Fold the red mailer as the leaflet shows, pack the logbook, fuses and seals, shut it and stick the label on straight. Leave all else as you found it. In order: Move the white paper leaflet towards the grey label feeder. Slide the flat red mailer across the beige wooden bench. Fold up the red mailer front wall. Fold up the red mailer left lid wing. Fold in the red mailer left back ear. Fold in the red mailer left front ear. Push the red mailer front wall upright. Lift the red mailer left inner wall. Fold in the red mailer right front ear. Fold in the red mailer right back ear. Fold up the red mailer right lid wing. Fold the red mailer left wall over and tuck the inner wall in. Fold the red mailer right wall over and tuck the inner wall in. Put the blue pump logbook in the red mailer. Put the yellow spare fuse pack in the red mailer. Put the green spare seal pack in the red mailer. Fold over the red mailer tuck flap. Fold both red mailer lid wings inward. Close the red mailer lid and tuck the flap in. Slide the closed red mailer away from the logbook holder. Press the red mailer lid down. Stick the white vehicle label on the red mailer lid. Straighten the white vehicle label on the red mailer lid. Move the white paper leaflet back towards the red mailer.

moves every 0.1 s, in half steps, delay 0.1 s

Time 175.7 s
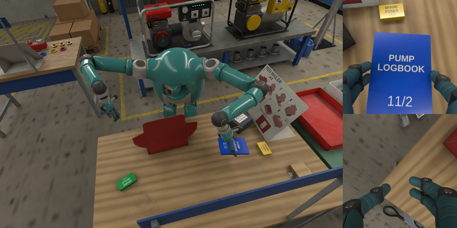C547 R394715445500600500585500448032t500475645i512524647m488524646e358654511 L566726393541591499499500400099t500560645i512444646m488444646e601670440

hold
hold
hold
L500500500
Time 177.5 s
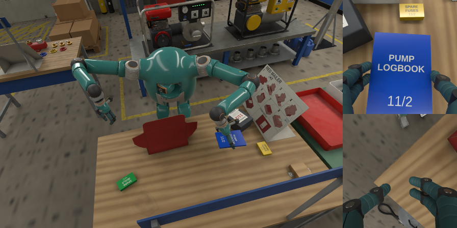C547 R388715439500600501590500457032t500475645i512524647m488524646e346654502 L565726406540591504510500401099t500560645i512444646m488444646e595670455

B494466532
B494469530
B494472527
B495477522
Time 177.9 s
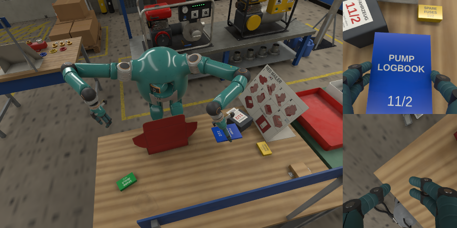C547 R382715432500600501594500467032t500475645i512524647m488524646e333654489 L562726419540591508520500402099t500560645i512444646m488444646e586670472

B497483517
B498489511
hold
hold
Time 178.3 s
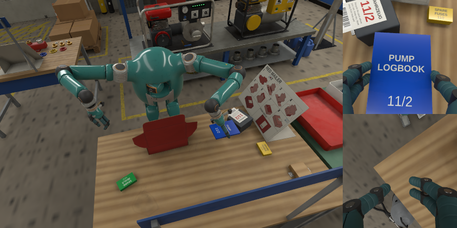C547 R380715430500600501595500470032t500475645i512524647m488524646e329654485 L560726423539591510524500403099t500560645i512444646m488444646e583670476

hold
hold
hold
hold
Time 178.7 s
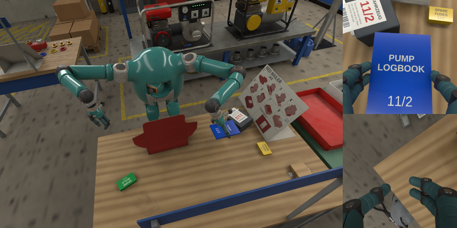C547 R380715430500600501595500470032t500475645i512524647m488524646e329654485 L561726422539591510524500403099t500560645i512444646m488444646e583670476

hold
hold
L485494541e509478516
L468488582e519458535
L454486596e514458531
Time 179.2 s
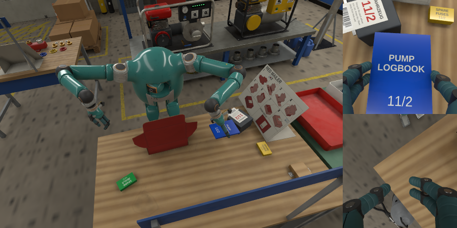C547 R381715430500600501595500470032t500475645i512524647m488524646e329654485 L559726425539591510524500403099t500560645i512444646m488444646e584668477

L441490589e507478515
L423494565e485480484
L408496543e465478457
L395496523502500501500e441470435
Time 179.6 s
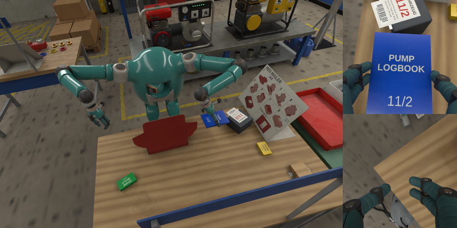C547 R381715430500600501595500470032t500475645i512524647m488524646e329653485 L544724444540591509524499403099t500560645i512444646m488444646e582660477

L393500514e430478429
L395498508e421472432
L394498505e415474437
L395500506e413492440
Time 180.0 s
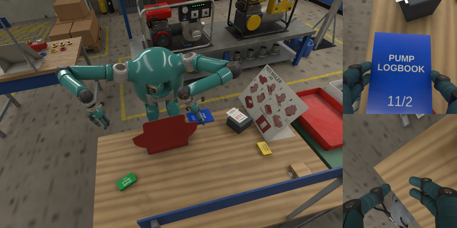C547 R380715430500600500595500470032t500475645i512524647m488524646e329654485 L524723447540591509524500403099t500560645i512444646m488444646e570656466

L394500505e411498446
L394500505
L394500504
L395500495e403490468
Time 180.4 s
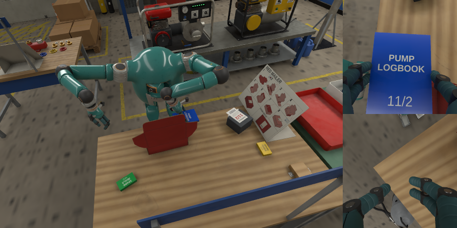C547 R380715430500600501595500470032t500475645i512524647m488524646e329653485 L502724448540591510524500403099t500560645i512444646m488444646e550655454

L400498482e397480479
L412498457e407490485
L426498430
L444502415
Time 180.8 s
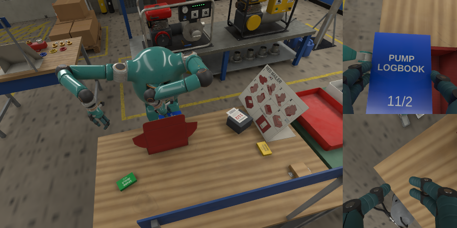C547 R380715430500600500595500470032t500475645i512524647m488524646e329653485 L480723443540591510524500403099t500560645i512444646m488444646e529653449

L455498413
L477500442
hold
hold
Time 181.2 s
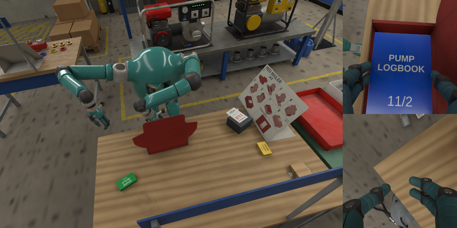C547 R380715430500600501595500470032t500475645i512524647m488524646e329653485 L470723428540591510524500403099t500560645i512444646m488444646e516656447

hold
hold
hold
L500526500
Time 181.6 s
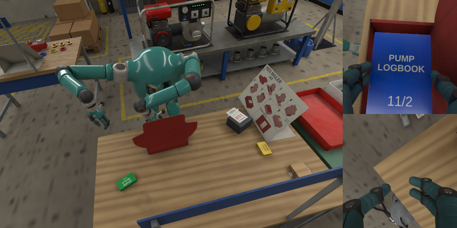C547 R380715430500600501595500470032t500475645i512524647m488524646e329653485 L470724427540591510524500403099t500560645i512444646m488444646e516656447

L502556501
L502572501
L502574501
L500572500
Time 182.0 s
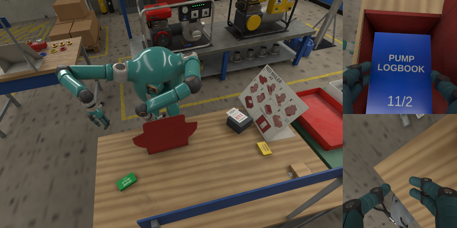C547 R380715430500600501595500470032t500475645i512524647m488524646e329653485 L471733427540591510524500403099t500560645i512444646m488444646e516662446

L501568498
L501550496
L501532498
L498516499
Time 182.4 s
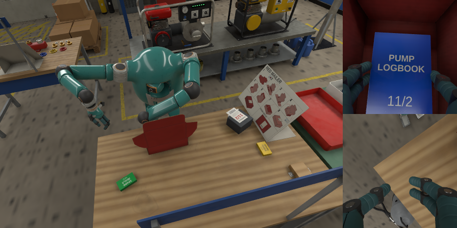C547 R380715430500600501595500470032t500475645i512524647m488524646e329653485 L471748427540591510524500403099t500560645i512444646m488444646e514670445

hold
hold
hold
L500500500500500500500
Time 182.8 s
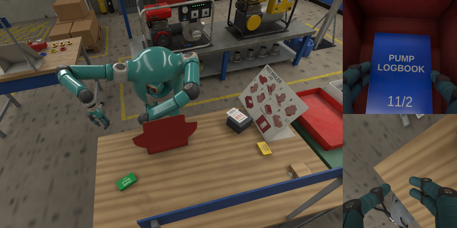C547 R380715430500600501595500470032t500475645i512524647m488524646e329653485 L471749427539591510523501403099t500560645i512444646m488444646e514671445

hold
hold
hold
L500500500500500500500
hold
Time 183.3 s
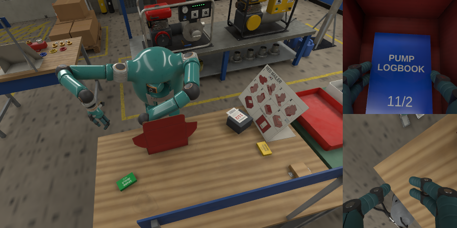C547 R380715430500600501595500470032t500475645i512524647m488524646e329653485 L471749427539591510523501403099t500560645i512444646m488444646e514671445

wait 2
Lt500483501i500512500m500512501
Lt500495501i500504501m500504501
Lt500501500i500499500m500499500
Lt500502500i500498500m500498500
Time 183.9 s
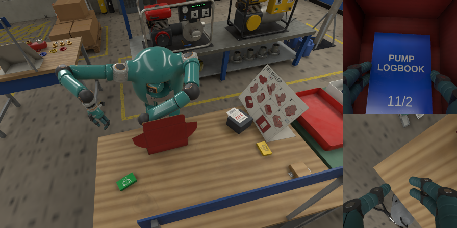C547 R380715430500600501595500470032t500475645i512524647m488524646e329653485 L471749427539591511523501403100t500561645i512444646m488444646e514671445

Lt500503500i500497500m500497500
Lt500504500i500495500m500495500
Lt500504500i500493500m500492500
Lt500502500m500495500
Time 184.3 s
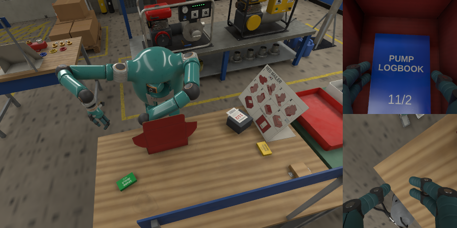C547 R380715430500600501595500470032t500475645i512524647m488524646e329653485 L471749427539591511523501403108t500565645i512440646m488440646e514671445

hold
Lt500499500
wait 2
L500496500t500498500i500501500m500502500
L500474500498500499500t500490500i500510500m500510500
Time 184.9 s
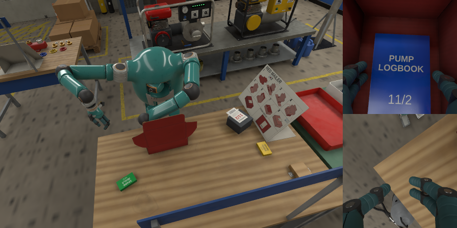C547 R380715430500600501595500470032t500475645i512524647m488524646e329653485 L471749427539591511523501403114t500566645i512435646m488435646e514671445

L503448499t500488500i500512500m500513500
L502422501t500490500i500512500m500513500
L501408503500498500500t500494500i500510500m500506500
L506410507498496499500t500496500i500505500m500506500
